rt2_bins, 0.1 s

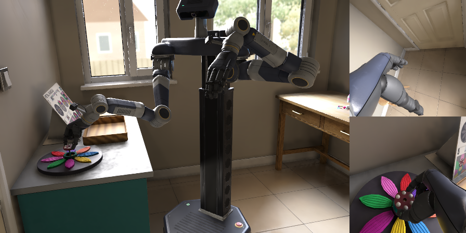R 616 -327 80, 43 -1 -90, -2 -100 0, 30, tips 15 14 125, 15 74 125, 7 44 64, -10 42 57, -22 41 52. L 395 299 343, 0 0 -100, -100 0 0, 96, tips 15 12 123, 21 -106 124, 4 -106 125, -13 -107 122, -28 -104 102. Base. Camera 1259 787 547, -75 -59 -28, -61 79 -4

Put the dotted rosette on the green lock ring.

0 127 127 128 128 128 128 216 128 128 128 128 128 128 128 128 128 128 128 128 128 128 128 128 128 128 128 128 128 0 128 128 128 128 128 128 128 128 128 128 128 128 128 128 128 128 128 128
